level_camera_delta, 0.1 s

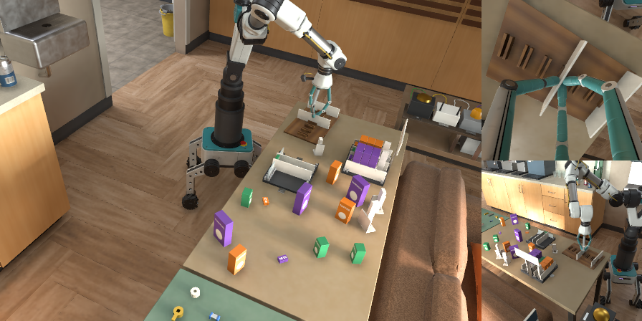R 404 927 1504, 0 100 0, 52 0 86, 4, tips 0 -11 200, 7 5 200, -5 4 201. Base. Camera 1781, 5 63 78, 100 -8 0

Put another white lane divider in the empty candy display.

R500492500500500500496t500516494i482489491m517489490 B500500500
